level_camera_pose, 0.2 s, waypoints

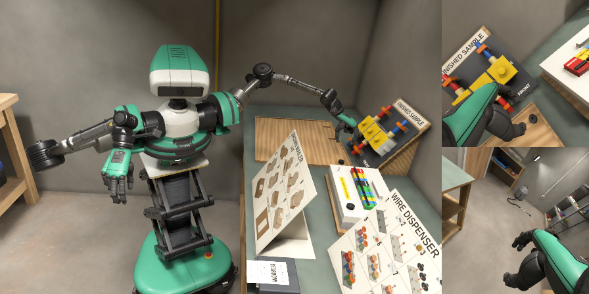R -274 617 797, 1 100 0, -13 0 -99, 55, tips 15 12 124, 24 82 125, 6 82 125, -10 41 66, -21 39 60. L 587 689 1311, 1 100 -2, -98 1 21, 43, tips 15 -18 124, 24 -75 125, 6 -76 125, -10 -40 66, -21 -40 59. Base. Camera 826, 1 49 87, 100 -3 0
R431654449501600500487500401055t500500500i500500500m500500500r500500500l500500500 L647672578501600498402501521043t500500500i500500500m500500500r500500500l500500500 B500500500

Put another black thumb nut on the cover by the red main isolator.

R432655449501600500486500401056t500499500r499500499 L648677578500600498402501522042i500499500
